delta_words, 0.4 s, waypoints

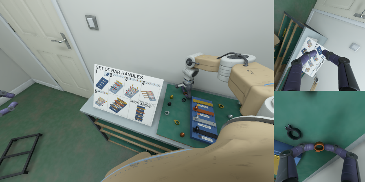R 375 601 492, 22 97 3, -14 0 99, 23, tips 0 -21 129, 0 19 129. L -438 282 203, 22 67 71, -33 -64 70, 14, tips 0 16 146, 0 -15 147. Base. Head -26 49. Camera 1412, 0 75 66, 100 0 0

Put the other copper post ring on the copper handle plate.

R left 11 up 34 away 4 close 15t500502500i500497500 L right 0 tipaway 0 close 1t500500500i500500500 B500500500
